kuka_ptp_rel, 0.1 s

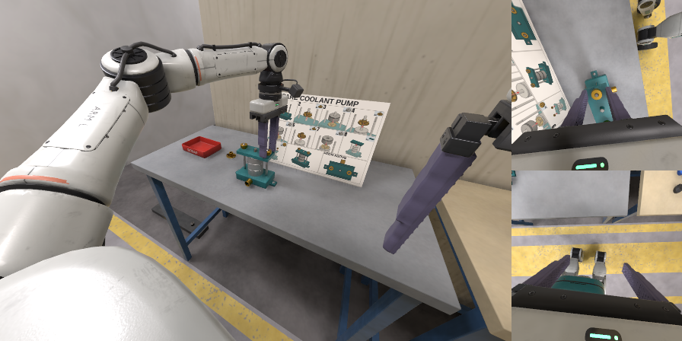R joints 125 24 -80 103 -52 104 -93, 318 -61 242, 0 0 -100, 0 -100 0, 128. L joints -59 141 62 63 114 -94 -70, 559 345 136, 0 0 -100, -100 -2 0, 44. Torso joints 280. Base. Camera 138 56 407, 64 52 -57, 63 -78 0

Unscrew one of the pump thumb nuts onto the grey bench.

L: GRIP(14.3)
